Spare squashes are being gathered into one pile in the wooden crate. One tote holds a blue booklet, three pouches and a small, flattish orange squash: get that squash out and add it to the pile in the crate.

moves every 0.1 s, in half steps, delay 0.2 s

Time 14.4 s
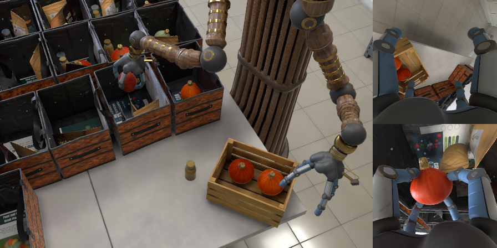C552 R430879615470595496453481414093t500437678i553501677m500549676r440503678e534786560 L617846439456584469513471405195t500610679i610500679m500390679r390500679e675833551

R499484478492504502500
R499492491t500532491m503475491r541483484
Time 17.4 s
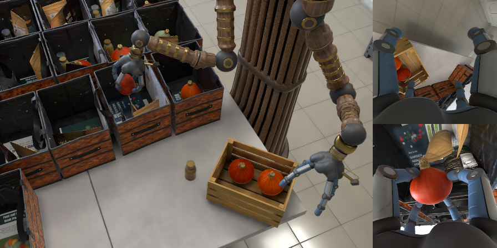C552 R429874606467594490448473419093t500436678i553501677m499548676r440502678e552838610 L617846439456584469513471405195t500610679i610500679m500390679r390500679e675833551

R506474459482510506500i464496486m505481493r540481484
R509466439478514506500
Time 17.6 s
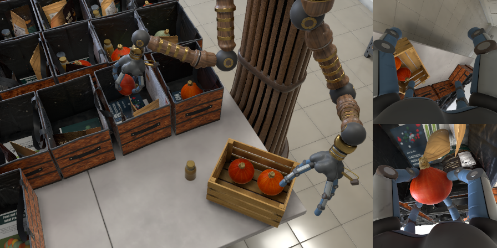C552 R429873605466593488447471421093t500436678i553501677m499548676r440501678e552838610 L617846439456584469513471405195t500610679i610500679m500390679r390500679e675833551

R512460421474516503500
R513458411472520500500
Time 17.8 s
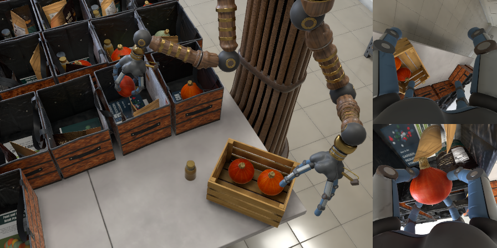C552 R430870597463591481443462427093t500436678i553500677m499548676r440501678e556834604 L617846439456584469513471405195t500610679i610500679m500390679r390500679e675833551

R516458408473520497500
R521462405475520494500
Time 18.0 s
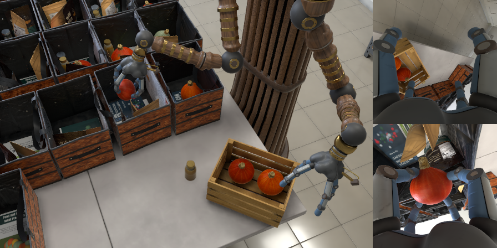C552 R432865586462589475438455436093t500436678i553500677m499548676r440501678e559829598 L617846439456584469513471405195t500610679i610500679m500390679r390500679e675833551

R528466405478520490500i464495486m506482494e531438434
R533472406479522487500e534434436
